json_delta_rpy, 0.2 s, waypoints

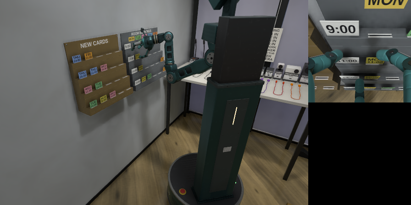R 475 395 1081, 57 59 -57, 42 -81 -41, 68, tips 0 -42 152, 36 21 152, -37 21 152. Base. Camera -864 528 1367, 87 -16 -46, -19 -98 -1

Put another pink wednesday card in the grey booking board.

{"arm": {"position": {"x": -41.1, "y": 37.0, "z": -12.1}, "rotation": {"roll": 0.0, "pitch": 0.1, "yaw": 0.1}, "thumb": {"thumb_x": 0.0, "thumb_y": -0.2, "thumb_z": 0.0}, "index": {"index_x": 0.4, "index_y": -0.1, "index_z": 0.0}, "middle": {"middle_x": -0.1, "middle_y": -0.5, "middle_z": 0.3}}}
